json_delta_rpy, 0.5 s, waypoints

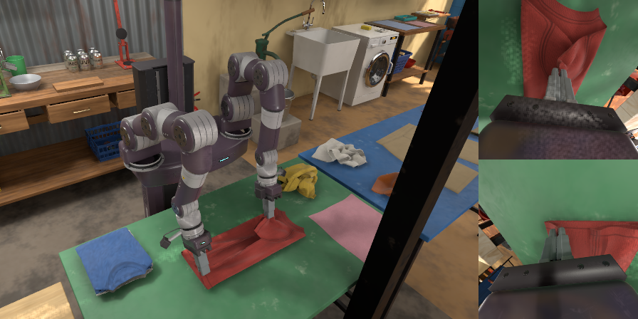R 386 -161 841, 42 4 -91, -91 1 -42, 5. L 332 150 874, 26 -4 -96, 97 1 26, 3. Base. Camera 981 -538 1709, -65 53 -55, 60 80 6

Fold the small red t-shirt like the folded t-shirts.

{"right": {"position": {"x": -8.1, "y": -0.2, "z": -5.6}, "rotation": {"roll": 0.1, "pitch": -2.6, "yaw": 0.0}, "grip": 0.07}, "left": {"position": {"x": -20.4, "y": -0.2, "z": -17.6}, "rotation": {"roll": -0.8, "pitch": -1.5, "yaw": -0.4}, "grip": 0.05}}
